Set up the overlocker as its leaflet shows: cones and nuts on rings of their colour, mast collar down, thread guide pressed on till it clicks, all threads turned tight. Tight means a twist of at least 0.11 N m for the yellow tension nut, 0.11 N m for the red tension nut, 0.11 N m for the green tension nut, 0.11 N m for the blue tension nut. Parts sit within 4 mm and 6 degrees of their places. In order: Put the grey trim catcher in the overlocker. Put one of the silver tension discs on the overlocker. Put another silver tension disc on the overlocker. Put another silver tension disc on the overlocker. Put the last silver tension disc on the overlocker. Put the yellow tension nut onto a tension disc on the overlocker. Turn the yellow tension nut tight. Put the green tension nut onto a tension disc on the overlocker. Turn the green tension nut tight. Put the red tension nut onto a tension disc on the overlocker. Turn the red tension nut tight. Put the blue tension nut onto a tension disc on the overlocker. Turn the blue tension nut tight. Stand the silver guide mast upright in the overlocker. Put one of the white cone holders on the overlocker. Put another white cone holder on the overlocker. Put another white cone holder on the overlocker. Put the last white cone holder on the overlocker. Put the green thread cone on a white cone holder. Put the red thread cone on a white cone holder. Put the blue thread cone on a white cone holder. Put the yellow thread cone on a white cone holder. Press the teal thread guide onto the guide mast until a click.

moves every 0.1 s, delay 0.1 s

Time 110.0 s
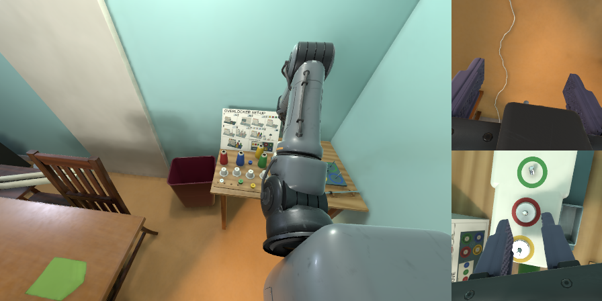C544 R593642417537593508517502401034e553523357 L426700237500600500507500600094e500651186 E414544

R448506484501507505500
R448511484500508505500
R449515484500508505500
R450518485501508505500
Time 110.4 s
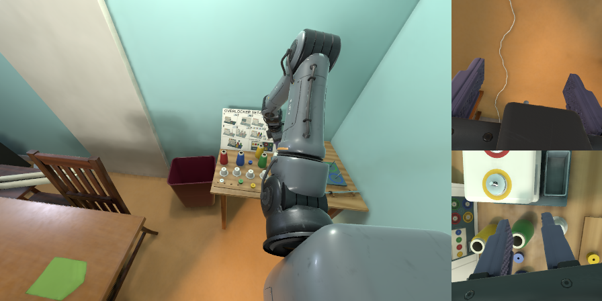C544 R570646410531595506505505400034e552522356 L426699238500600500507500600094e500651186 E414544

R451521485500508506500
R451523485500508506500
R451524486500509505500
R452525486500509505500
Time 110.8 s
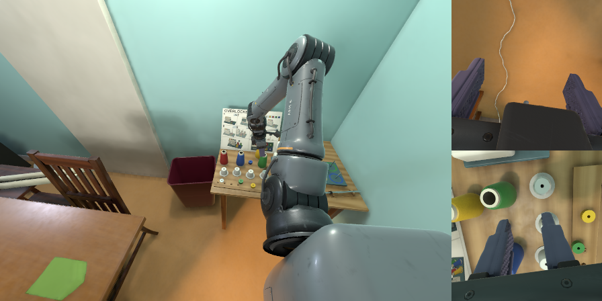C544 R549655404524597503492505400034e552528360 L426700238500600500507500600094e500651186 E414544

R452525485500508505500
R453525485500508505500
R453525486500508505500
R453525486500508505500
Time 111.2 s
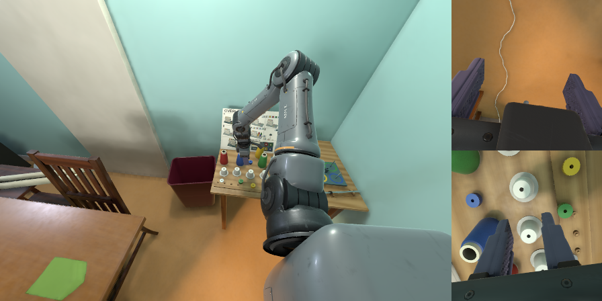C544 R527666397517599501479504402034e549539367 L426700237500600500507500600094e500651186 E414544

R453525486500508505500
R454525486499507505500
R456526487499507504500
R460526488500506503500
